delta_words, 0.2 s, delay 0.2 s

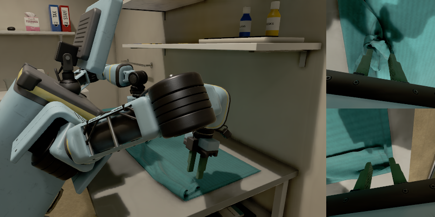R 99 387 637, -16 98 -8, 50 1 -86, 36. L -117 360 1074, 1 100 0, 97 -1 24, 35. Base. Camera 1236, 0 27 96, 100 0 0

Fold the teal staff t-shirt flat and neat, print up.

R left 1 down 8 away 7 tipaway 1 tipright 2 L down 2 away 7 cw 14
